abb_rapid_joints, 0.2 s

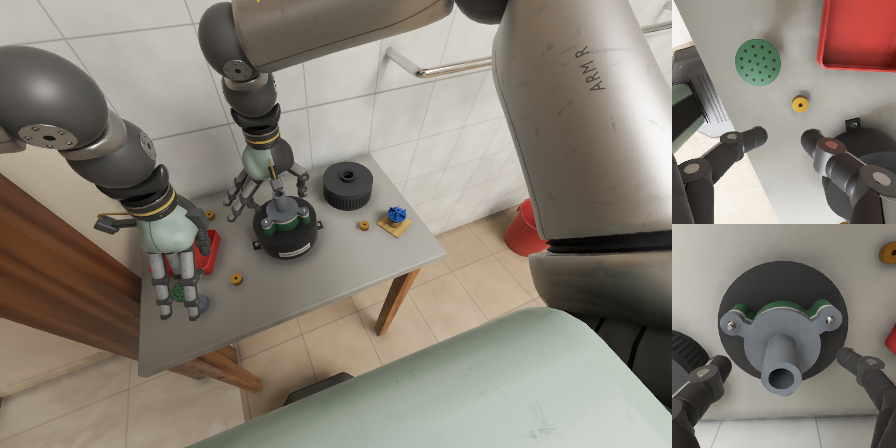R joints 122 11 -117 94 -68 29 77, 531 -38 141, -1 -1 -100, -8 100 0, 85, tips 0 -52 145, 23 102 129, 0 50 147, -23 102 129. L joints 125 31 -113 124 -71 23 -17, 428 127 143, -1 0 -100, 95 -30 -1, 26, tips 0 23 145, 23 -98 133, 0 -21 146, -23 -102 129. Torso joints 638. Base. Camera 125 -24 557, 57 -20 -79, -33 -94 0
T_ROB_R: MoveAbsJ [121.6,11.1,-117.1,94.1,-67.8,29.4,77.0], vmax, fine, tool0;
T_ROB_R: g_MoveTo 84.7;
T_ROB_R: Set_thumb [0.0,-52.3,145.2];
T_ROB_R: Set_index [23.0,102.4,129.4];
T_ROB_R: Set_middle [0.0,50.1,147.1];
T_ROB_R: Set_ring [-23.0,102.4,129.1];
T_ROB_L: MoveAbsJ [125.2,31.3,-112.6,123.8,-70.7,23.0,-17.1], vmax, fine, tool0;
T_ROB_L: g_MoveTo 26.3;
T_ROB_L: Set_thumb [0.0,23.0,145.0];
T_ROB_L: Set_index [23.0,-98.0,133.2];
T_ROB_L: Set_middle [0.0,-21.0,146.2];
T_ROB_L: Set_ring [-23.0,-102.2,129.2];
Set_torso [638.2];
Set_base [0.0,0.0,0.0];

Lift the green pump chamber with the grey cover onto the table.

T_ROB_R: MoveAbsJ [120.0,11.1,-117.3,94.2,-67.3,27.9,78.2], vmax, fine, tool0;
T_ROB_R: g_MoveTo 84.9;
T_ROB_R: Set_thumb [0.0,-52.7,145.2];
T_ROB_R: Set_index [23.0,102.2,129.9];
T_ROB_R: Set_middle [0.0,50.5,147.0];
T_ROB_R: Set_ring [-23.0,101.8,129.6];
T_ROB_L: g_MoveTo 27.0;
T_ROB_L: Set_thumb [0.0,23.5,145.1];
T_ROB_L: Set_index [23.0,-102.0,129.1];
T_ROB_L: Set_middle [0.0,-21.4,146.3];
T_ROB_L: Set_ring [-23.0,-102.2,129.1];
Set_base [0.2,0.0,0.0];
